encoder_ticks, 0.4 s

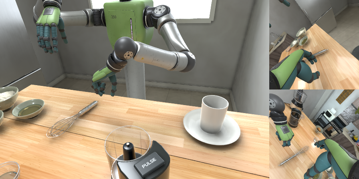R joints 95 21 -67 89 70 -87 40, 588 0 313, 0 0 -100, 90 43 0, 96, tips 15 -12 123, 21 106 124, 4 106 125, -13 107 122, -28 104 102. L joints 56 36 -38 87 86 -89 -43, 569 172 121, 1 0 -100, -16 99 -1, 33, tips 15 -23 124, 24 -70 125, 6 -71 125, -10 -40 66, -21 -39 60. Camera 1043 566 484, -75 -42 -51, -45 89 -7
3133,2289,1282,3065,2846,1060,2501,96,15,-12,123,21,106,124,4,106,125,-13,107,122,-28,104,102,2686,2458,1618,3043,3024,1031,1553,33,15,-23,124,24,-70,125,6,-71,125,-10,-40,66,-21,-39,60

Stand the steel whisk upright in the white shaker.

3133,2289,1283,3065,2846,1061,2501,96,15,-12,123,21,106,124,4,106,125,-13,107,122,-28,104,102,2719,2323,1557,2939,2988,1045,1486,33,15,-23,124,24,-70,125,6,-71,125,-10,-40,66,-21,-39,60
